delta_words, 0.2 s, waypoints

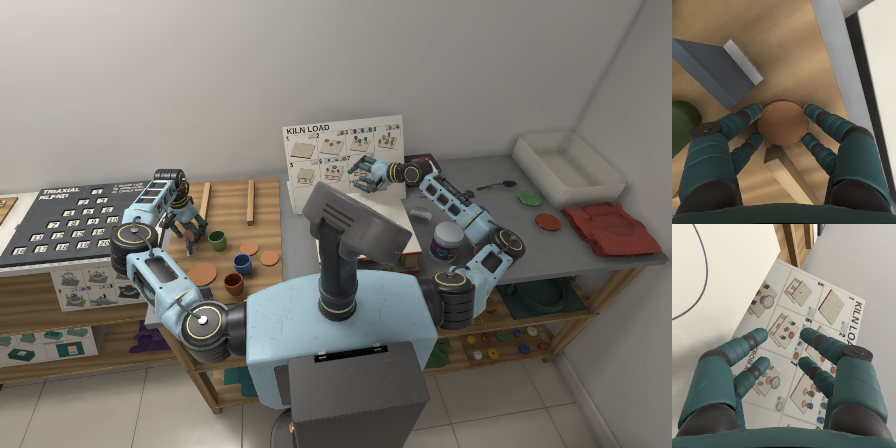R 84 746 950, -73 46 50, -41 -89 22, 32, tips 19 -24 131, 19 25 131, -19 24 131, -19 -24 131. L -457 895 821, 0 100 0, -93 0 36, 42, tips 18 28 131, 19 -31 131, -19 -31 131, -19 28 131. Base. Camera 918, 1 72 70, 100 -2 0

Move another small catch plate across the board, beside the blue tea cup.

R right 0 tipaway 0 close 1t500500500i500500500m500500500r500500500 L left 1 down 3 tipaway 0 close 17t500492498i500514497m500514497r500488497 B500500500
